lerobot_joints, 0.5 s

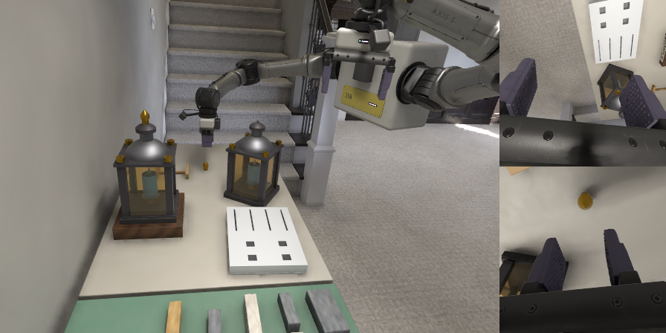R joints 74 46 -87 89 79 -81 69, 563 -284 129, -1 0 -100, -42 -91 0, 46. L joints 120 58 -97 92 107 -109 86, 498 382 483, 0 0 -100, 77 -64 0, 94. Torso joints 395. Base. Camera 950 861 603, -41 -81 -43, -90 42 7
{"right_j1.pos": 74.2, "right_j2.pos": 46.2, "right_j3.pos": -87.2, "right_j4.pos": 89.3, "right_j5.pos": 79.5, "right_j6.pos": -81.5, "right_j7.pos": 68.5, "right_grip.pos": 49, "left_j1.pos": 120.5, "left_j2.pos": 58.4, "left_j3.pos": -96.5, "left_j4.pos": 92.3, "left_j5.pos": 107.3, "left_j6.pos": -108.8, "left_j7.pos": 85.8, "left_grip.pos": 100, "t1.pos": 395.2, "forward.pos": 0.0, "left.pos": 0.0, "turn_left.pos": 0.0}

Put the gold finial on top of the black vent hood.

{"right_j1.pos": 69.4, "right_j2.pos": 44.3, "right_j3.pos": -89.1, "right_j4.pos": 83.2, "right_j5.pos": 76.8, "right_j6.pos": -75.1, "right_j7.pos": 65.3, "right_grip.pos": 49, "left_j1.pos": 120.4, "left_j2.pos": 58.5, "left_j3.pos": -96.6, "left_j4.pos": 92.5, "left_j5.pos": 107.2, "left_j6.pos": -108.7, "left_j7.pos": 85.9, "left_grip.pos": 100, "t1.pos": 396.4, "forward.pos": -0.1, "left.pos": -0.1, "turn_left.pos": 0.0}
